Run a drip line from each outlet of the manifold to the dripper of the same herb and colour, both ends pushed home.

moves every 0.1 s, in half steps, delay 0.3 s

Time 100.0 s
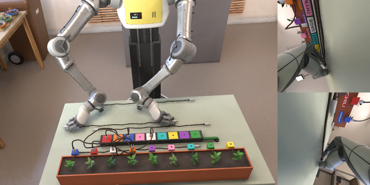C540 R388742473411546498502500400006t516534636i517566636m507547580r489544571e387649530 L532742477589546504495500600008t516467635i516431637m507453580r489457571e548656517

Rt501510498i501492498 Lt502490499i502512498
Rt502518494i502485495m500500498r500500498 Lt502490499
Rt503526490i504478491m500500496r500500497 Lt502489499
Rt504529489i505475489r500500497 Lt502489497i502511497
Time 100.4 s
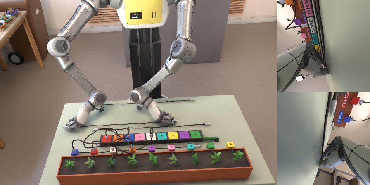C540 R388742473411546498502500400002t516536637i517562637m507547580r489544571e387649530 L532742477589546504495500600005t516465636i516435638m507453580r489457571e548656517

Rt504528489m500500497r500500497 Lt502481494i503519494m500500498r500500498
Rt503528490m500500497r500500497 Lt503474490i505526490m500500496r500500497
Rt503528490m500500497r500500497 Lt503472489i505528489r500500497
Rt503528490m500500497r500501497 Lt503472489m500500497r500500497
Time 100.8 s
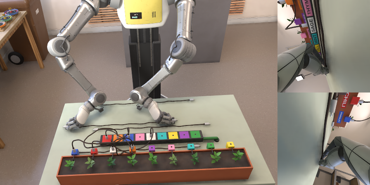C540 R388742473411546498502499400000t516537636i517560636m507547576r489544567e387649530 L532742477589546505495500600001t516464636i517438637m507453579r489456571e548656517

Rt503528490m500500497r500501497 Lt503472490i505527489m500500497r500500497
Rt503528490m500500497r500501497 Lt503472490m500500497r500500497
Rt503528490m500500497 Lt503472490m500500497r500499497
R501508501t504530488i505473488m500501497r500501498 L503510503t504470488i506529487m500500497r500499497
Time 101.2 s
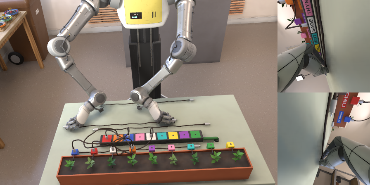C540 R388742473411546498502499400000t516537636i517560636m507547572r489545563e387649530 L532742477589546504495500600000t516463636i517440637m507453575r489456566e548656517

R504496501498504493500t504535485i506469485 L507496501500502508500t505465485i507534484m500500497r500499497
R510480501494508486500t504536484m500501499r500502499 L513476501499502516500t505464484i507534483m500499497
R518458501488512478500t504535484i506468484 L521446498500500524500t505465484r500499498e569438466
R524436500483514471500t504533487i506470486 L525418499499500531500t505465485m500499498e588418464
